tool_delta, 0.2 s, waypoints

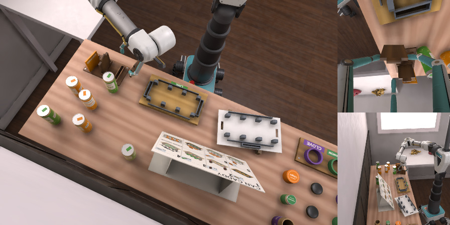R -99 882 558, -41 87 27, -84 -25 -48, 88, tips 0 -48 199, 42 25 199, -47 27 199. Base. Camera 991, 7 94 34, 100 -7 0

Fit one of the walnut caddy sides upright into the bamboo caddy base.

R497502495500500500496t500502500i497498500m500500500 B500500500
